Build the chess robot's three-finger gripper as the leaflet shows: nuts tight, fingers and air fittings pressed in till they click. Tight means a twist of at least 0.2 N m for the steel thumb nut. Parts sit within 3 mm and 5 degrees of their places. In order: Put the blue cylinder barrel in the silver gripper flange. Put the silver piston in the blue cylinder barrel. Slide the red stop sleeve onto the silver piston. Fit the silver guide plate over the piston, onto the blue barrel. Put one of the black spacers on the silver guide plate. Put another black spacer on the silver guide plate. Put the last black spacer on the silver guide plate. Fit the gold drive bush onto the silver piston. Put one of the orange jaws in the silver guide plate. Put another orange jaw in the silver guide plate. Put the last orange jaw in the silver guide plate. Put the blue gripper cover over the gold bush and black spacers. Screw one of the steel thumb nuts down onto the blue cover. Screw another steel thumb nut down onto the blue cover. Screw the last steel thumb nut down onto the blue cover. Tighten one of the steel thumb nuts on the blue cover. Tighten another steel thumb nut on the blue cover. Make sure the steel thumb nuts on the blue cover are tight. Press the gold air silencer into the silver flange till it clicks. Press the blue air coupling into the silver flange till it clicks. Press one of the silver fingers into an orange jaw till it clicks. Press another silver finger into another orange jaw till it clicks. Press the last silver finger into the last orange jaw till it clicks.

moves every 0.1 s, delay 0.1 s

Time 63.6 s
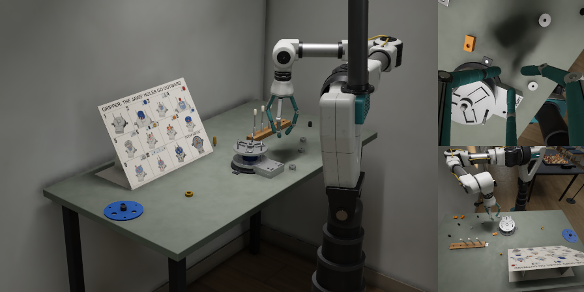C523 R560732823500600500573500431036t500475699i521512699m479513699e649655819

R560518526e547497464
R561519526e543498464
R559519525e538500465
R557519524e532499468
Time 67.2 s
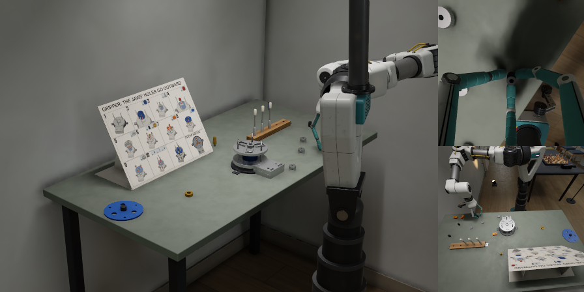C523 R601755840500600500573500431015t500485699i512507699m488507699e675655796

Rt500505500i496498500m503498500
Rt500502499i497498499
Rt500505498i492495497m508495497
Rt500509496i487492494m513492494
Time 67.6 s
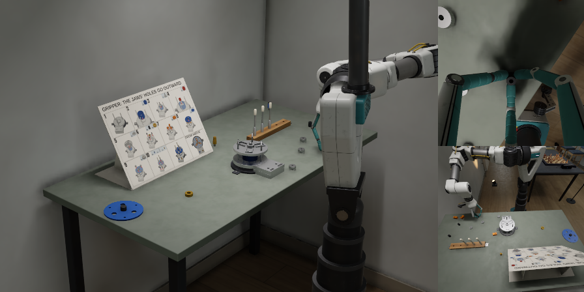C523 R601755840500600500573500431011t500488699i510506700m489506700e675655796

Rt500510496i487493494m514492494
R496494498
R491486497
R479479493
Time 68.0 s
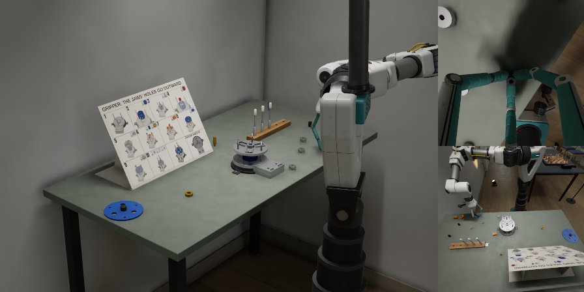C523 R601754840500600500573500431009t500490698i509505699m490506699e675655796

R465475489e483500519
R451473485e475502527
R442473484e468503533
R439473482e461504536
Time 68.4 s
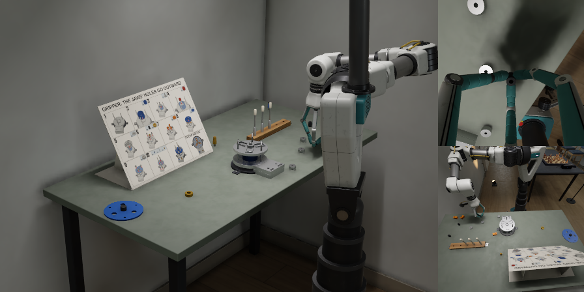C523 R588746836500600500573500431009t500490698i509505699m490506699e671654801

R438474482e455504537
R438474481t500508497i487495495e451504536
R438473481e449504534
R438473481
